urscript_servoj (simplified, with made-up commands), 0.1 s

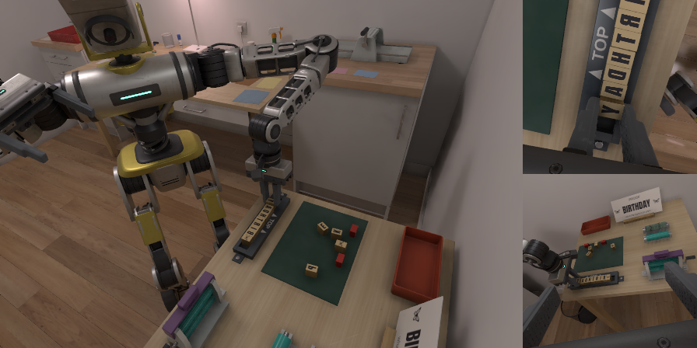R joints 63 60 -13 142 -82 75 36, 330 -123 361, 53 71 -46, 74 -66 -15, 110. L joints 101 68 -118 130 -104 69 12, 345 247 38, 11 -4 -99, -79 -61 -7, 23. Torso joints 379. Base. Camera 885 39 605, -73 25 -64, 39 92 -8
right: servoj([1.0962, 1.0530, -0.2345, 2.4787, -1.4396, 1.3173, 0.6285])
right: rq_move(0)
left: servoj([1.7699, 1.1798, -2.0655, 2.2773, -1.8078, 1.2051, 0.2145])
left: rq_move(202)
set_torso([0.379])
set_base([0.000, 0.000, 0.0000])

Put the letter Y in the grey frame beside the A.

right: servoj([1.0946, 1.0543, -0.2327, 2.4788, -1.4384, 1.3167, 0.6276])
left: servoj([1.7528, 1.1834, -2.0592, 2.2246, -1.7310, 1.1734, 0.1409])
left: rq_move(255)
set_base([0.000, 0.000, 0.0002])
